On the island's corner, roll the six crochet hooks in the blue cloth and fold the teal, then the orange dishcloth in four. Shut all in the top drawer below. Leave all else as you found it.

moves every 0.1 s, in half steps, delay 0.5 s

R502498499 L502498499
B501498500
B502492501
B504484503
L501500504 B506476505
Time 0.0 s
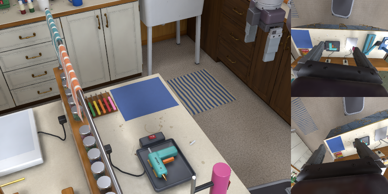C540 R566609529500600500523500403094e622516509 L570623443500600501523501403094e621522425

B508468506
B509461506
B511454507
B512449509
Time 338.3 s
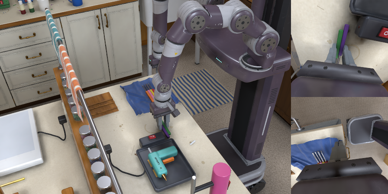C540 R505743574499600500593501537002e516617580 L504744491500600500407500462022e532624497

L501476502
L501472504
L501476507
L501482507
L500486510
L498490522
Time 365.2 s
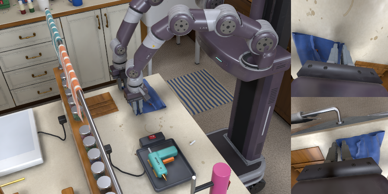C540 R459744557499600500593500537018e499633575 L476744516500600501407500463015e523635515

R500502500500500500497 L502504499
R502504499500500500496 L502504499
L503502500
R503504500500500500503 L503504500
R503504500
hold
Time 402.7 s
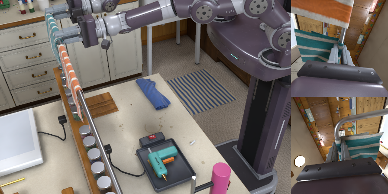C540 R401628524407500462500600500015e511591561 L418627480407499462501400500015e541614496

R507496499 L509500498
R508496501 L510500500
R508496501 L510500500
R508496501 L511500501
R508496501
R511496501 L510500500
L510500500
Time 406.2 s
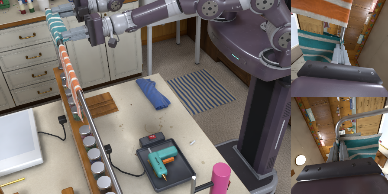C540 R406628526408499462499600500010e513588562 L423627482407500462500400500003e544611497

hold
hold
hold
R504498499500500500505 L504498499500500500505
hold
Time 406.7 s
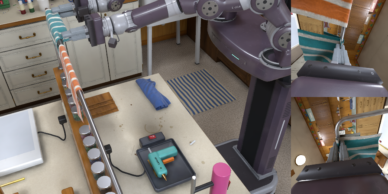C540 R406628526407499462499600500010e514588562 L424627482407500462500400500003e544611497

R504498499498500501505
hold
hold
R502496499
hold
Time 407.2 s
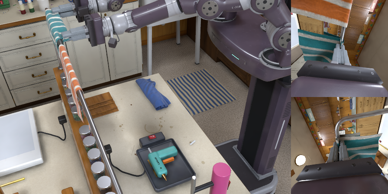C540 R406628526407500462499600500009e514587562 L424627482407500462500400500003e545611497

hold
hold
hold
R515494503 L512494503
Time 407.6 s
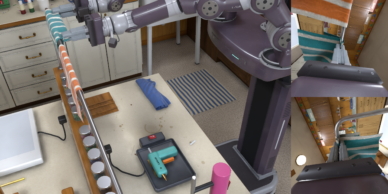C540 R406628526408499462499600500009e513588562 L424627482407500462500400500003e545611497

R526492507502500499500 L523492507
R530488509 L530488509
R530488509 L532488511
R530490509 L532492511
R532494508 L532494511
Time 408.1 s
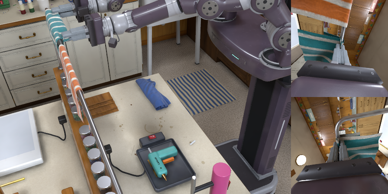C540 R407628526407499462499600500009e514587562 L424627483407500462500400500003e545611497

R533494509500500497500 L532494511
R537494511502500496500 L536494512502500496500
R542494510503500495500 L540494512502500493500
R546494512503500495500 L543494512
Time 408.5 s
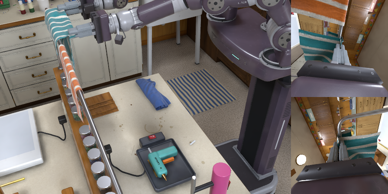C540 R413626528407500462500600500008e518582564 L430626485407500463500400500003e550607498

R546494512503500495500 L544496513502500496500
R543496512502500496500 L543496512503500495500
R540496512501500494500 L540498512502500493500
R539496510501500494500 L540498512502500493500
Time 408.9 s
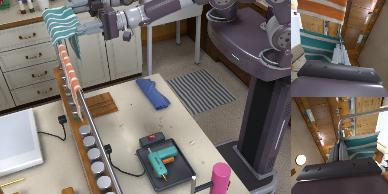C540 R420626531407503462502600501008e523577565 L437625488407503463498400499003e556602498

R535498508503500495500 L539498510
R533498507503500495500 L535498508503498495500
R529502505505498491500 L532502508504498489500
R525506503506498485500 L531506506506498485500
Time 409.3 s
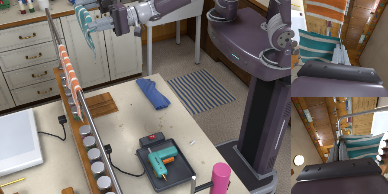C540 R429625534408507462506600503008e530572567 L446625491407506463494400498003e563596499

R524512501506496482500 L528512503507496484500
R523516500506496482500 L527516502508496481500
R523520500507496484500 L527520502508496481500
R522524498509496482500 L526524500507496484500
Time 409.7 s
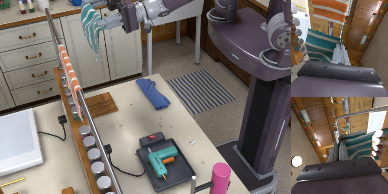C540 R436626536408513462512599506008e535568569 L453625493408512463489401495003e569592499

R519526498509496482500 L523526500507496484500
R515524496507498484500 L522524498507496484500
R510512497 L514514499504498489500
R506502498
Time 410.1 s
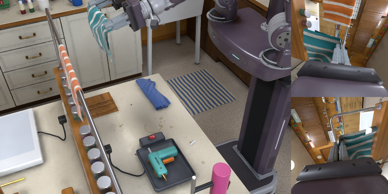C540 R441629536412526461524597511008e540566570 L459629494411526462476403490003e572587500

hold
hold
hold
hold
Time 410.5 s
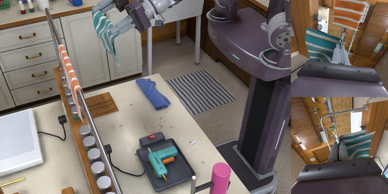C540 R443634536416537461533593516008e541565570 L462633494415536461467407485003e572585500

hold
hold
hold
hold
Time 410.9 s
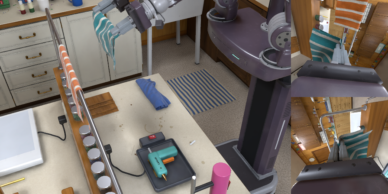C540 R443635536416537461534593516008e541565570 L463634494416537461466407485003e572585500

hold
hold
hold
hold
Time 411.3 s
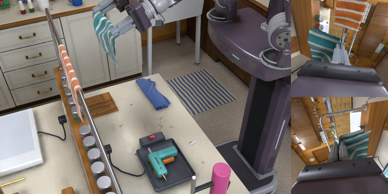C540 R443635536416537461533593516008e541565570 L463634494416537461466407485003e572585500

hold
hold
hold
hold
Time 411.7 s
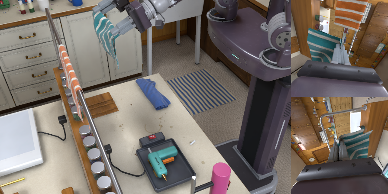C540 R443635536416537461533593516008e541565570 L463634494416537461466407485003e572585500

hold
hold
hold
hold
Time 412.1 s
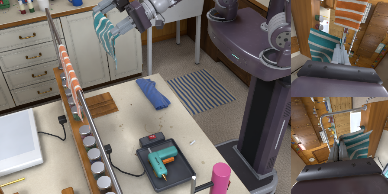C540 R443635536416537461533593516008e541565570 L463634494416537461466407485003e572585500

hold
hold
R509518492505492491500 L520518497507492492500
R516538485510486484500 L538538493512484486500
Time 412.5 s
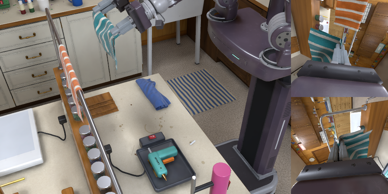C540 R443635536416537461533593516008e541565570 L463634494416537461466407485003e572585500

R519544482512484483500 L544546491512482483500
R521544481513482482500 L545546492513482482500
R522544480513482482500 L545546492513482482500
R522544480512482483505 L543542493513484482500
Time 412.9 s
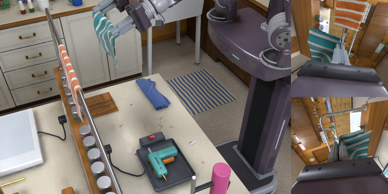C540 R444636535418540460536592518008e540565570 L464635494417540460465408482003e573584500

R521542478512482483500 L545544495513484482500
R522542477512484480500 L545544495513482482500
R524542476513484482500 L545542495513482482500
R522542477512484483500 L545542495513482482500
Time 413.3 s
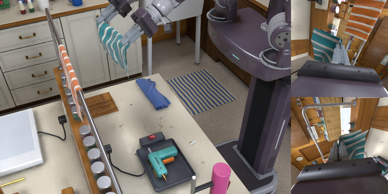C540 R448646531429554455544584532008e537567569 L473646492429554454456416469003e573583501

R524540476512482483500 L545540495513482482500
R524538476512482483500 L543540496512482483500
R524538473513480487500 L543538496511480488500
R524538473512476493500 L543538496512476493500
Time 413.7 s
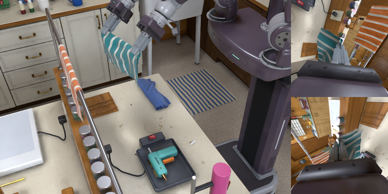C540 R452656526443567453550574545007e533569567 L482656491443567453450426455003e572582501

R525536470512476496500 L543536496512476496500
R525536467512476496505 L546536496511476494500
R525536464509474495500 L546536496511474494500
R525536464509474495500 L546536496512474496500
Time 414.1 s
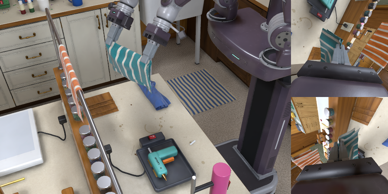C540 R456665521458578453551563559007e528573564 L491665491458577452450436442003e571582501

R525536464510476497500 L544536498512476496500
R527536460512476496500 L544536498512476496500
R527534460512476496500 L543534499512476496500
R526534462510476497500 L544534501512474496500
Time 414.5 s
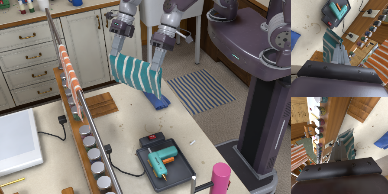C540 R461673514470583453541556572003e524577559 L500673490470582452460443428003e570584502

R526532462509476495500 L542534502512474496500
R527532463509476495500 L538534503512476496500
R527532463510474497500 L535532502512476496500
R526532462512474496500 L534532504511474494500
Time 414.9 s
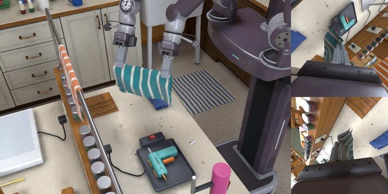C540 R466681506481588456528548583003e521582553 L509681490481587455472451417003e570585501

R527530463512476496500 L532532505511476494500
R527528466510476497500 L529530507510476497500
R525528467507476499500 L525528508509474498500
R525528467506476501500 L520526509507474499500
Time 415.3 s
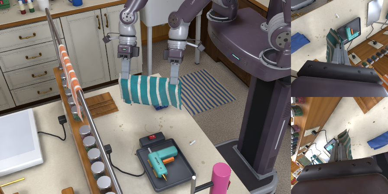C540 R471689498492591460513541590003e519588546 L517688490492591460487459410003e569587501

R525526467506474501500 L520526509507476502500
R525524467506474501500 L519526508507476502500
R525524467506474501500 L518526506506474501500
R523524468504476502500 L513524507506474501500
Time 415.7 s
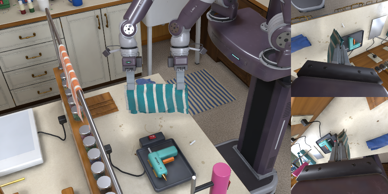C540 R477696490501594467497533594003e518595539 L523695491502594466503466406003e566590500

R523524468504476502500 L513524507505474503500
R523522471504476502500 L513522507505476503500
R516512482503484500500 L509512505504486502500
hold
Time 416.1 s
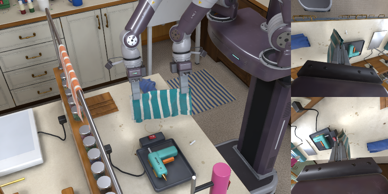C540 R481701484506596472481529594003e518600534 L526701493506595471519470407003e565592500

L503498500
hold
hold
hold
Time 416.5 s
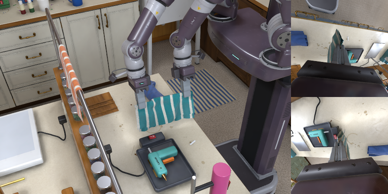C540 R486706477510597477464525590003e519607528 L528706494510597476537474411003e562595500

hold
hold
L500498503
R503500503
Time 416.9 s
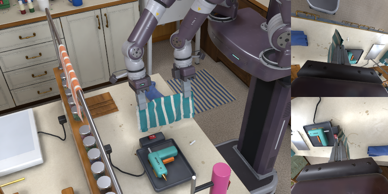C540 R486706477510597477464525590003e519608528 L528706494510597476537474411003e563595499

hold
R501498502
hold
hold
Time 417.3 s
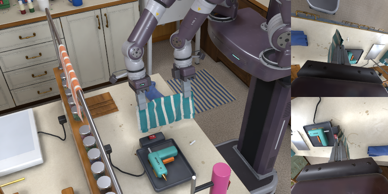C540 R486706477510597477464525590003e519607528 L528706494510597476536474411003e562595500

hold
hold
hold
hold
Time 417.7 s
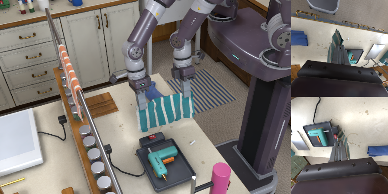C540 R486706477510597477464526590003e519607528 L528706494510597476536474411003e562595500

hold
R503506500 L503508500
R503516500498500501500 L503518500
R503522500 L503522500
R501522502 L501522502
R501522504 L501524504500500500500
R499524508 L501526507
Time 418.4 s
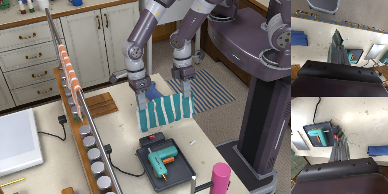C540 R486707477510597477464525590003e519608528 L528707494510597476536474411003e562595500

R497526515 L497524515
R493526521498500501500 L493526521498500501500
R492526525 L492528525
R490528529 L491528527500500500500
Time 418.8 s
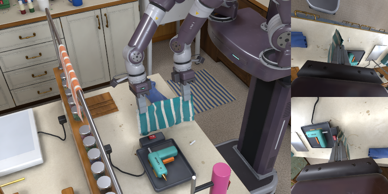C540 R486712477510597476464526589003e518611527 L528712495510597476536474411003e560599500

R491528530499500498500 L491528530500500500500
R491528530 L489528532
R491528530 L490526529
R491526527498500501500 L490526526500500500500
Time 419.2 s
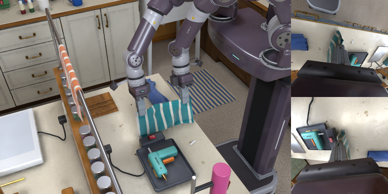C540 R484718481510596475464526589003e516614528 L527718498510596475536473411003e556604503

R493526526 L492528525
R494528525497500500500 L493528523497500500500
R492528525 L493528523
R490526523 L493528523
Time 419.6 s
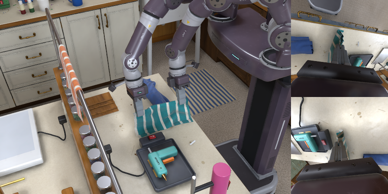C540 R482725487511596475464527589003e512618531 L524725505511596475536472411003e553611508

R493526523499500498500 L493526523498500501500
R495524522497500500500 L493524521497500500500
R495522519 L493522521
R495520517497500500500 L495520517
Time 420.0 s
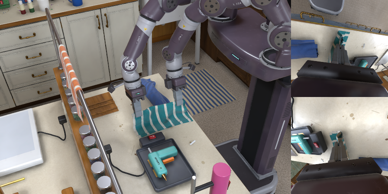C540 R479731493511596473464529589003e509622534 L522731510511596473536471411003e551618512

R497516515 L496516514498502501500
R498514514497500500500 L497514512497502500500
R497510512497500500500 L497512512497500500500
R498510510497500500500 L498510510497498500500
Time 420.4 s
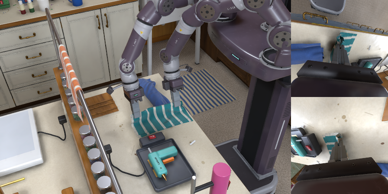C540 R477737498511595472464530588003e507627537 L520737515512595471536469412003e549625516

R499508508497500500500 L498508507497500500500
R501506507 L499506506
R501502504499500498500 L501504504
L501500502500500500500
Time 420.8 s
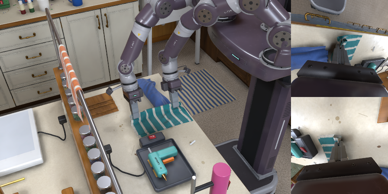C540 R476740501512595470464533588003e505630539 L519740518512595470535467412003e548629518

R502498499
hold
hold
hold
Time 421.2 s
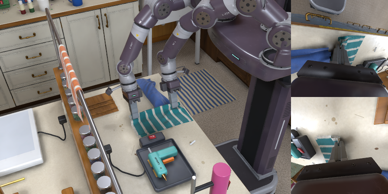C540 R476742502513594468465534587003e504632540 L518742519513594468535466413003e547632519

hold
R503498497 L502498499
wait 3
R503502500505500503500 L503502497504500502500
R503504500511500504500 L503504497509500505500
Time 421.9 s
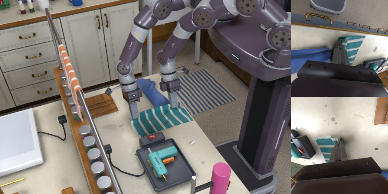C540 R476742502513594468465534587003e504632540 L518742519513594468535466413003e547632519

R502504499512500506500 L503504497512498506500
R503502497512500506510 L502502496512498506510
R503500495509500505506 L503500495510500502506
R503500495505500503507 L505500493506500501510
R505498493 L507498492
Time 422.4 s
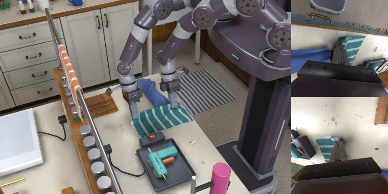C540 R476743502512595471464532588003e505632539 L518742519512595470535468412003e548631518

R507498492503500500507 L507498492501500502510
R507498489 L505498491
R505498491501500502507 L505498491501500502507
R507496492 L505498491
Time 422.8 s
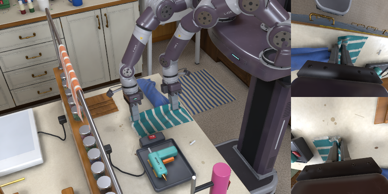C540 R476743501508597478463524590010e506632536 L518743518509597478537476410007e548629516

R505496493501500502507 L505496493503500500507
R503496495503500500500 L503496495
R505496496 L503496497
R504494499 L503494497
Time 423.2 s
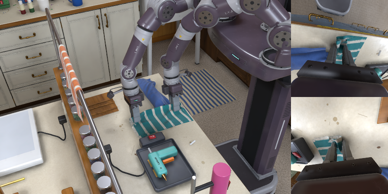C540 R477743499508598479463522590029e507632535 L519743516509597479537477410029e548628514

R503488500 L502488499
R500480500 L503480500
R502474499 L503474500
R503468500 L500470500
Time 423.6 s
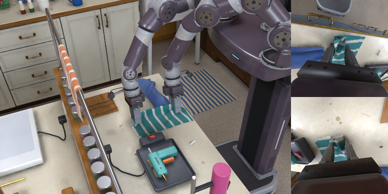C540 R477743498507598481463521591036e508632533 L520743515508598480537478410036e548627513

R503464500 L502466499
R500462500 L503462500
R502462499 L503462500
R503476500 L503476500
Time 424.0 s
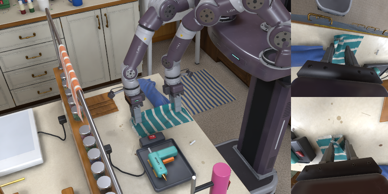C540 R477740498507598481463521591036e508629534 L520740515508598480537479410036e549624513

L502492499500500500500
hold
hold
L501496492503514500500
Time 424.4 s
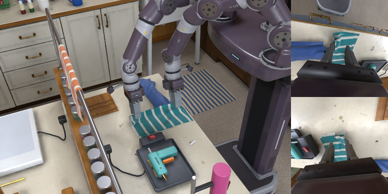C540 R477733498507598481463521591036e509622534 L520732515508598480537479410036e551617512

L499496483504526499500
L497496480504532499500
L498496478504532499500
L497494480506532501500
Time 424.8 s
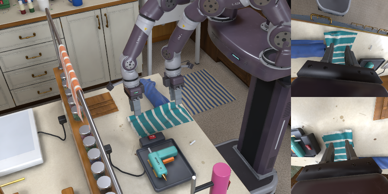C540 R477731498508598481463521591036e509621534 L520731515508598480537479410036e551617512

L497494480506532501500
L498494481504532499500
L499496480504532499497
L497494480504532499500
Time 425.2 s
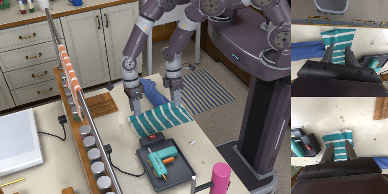C540 R477731498508598481463521591036e509621534 L519730511505598482519481404036e551615509

L498494478504532499500
L498496481504532499500
L498496481504532499500e501496482
L498494481504532499500e500496477
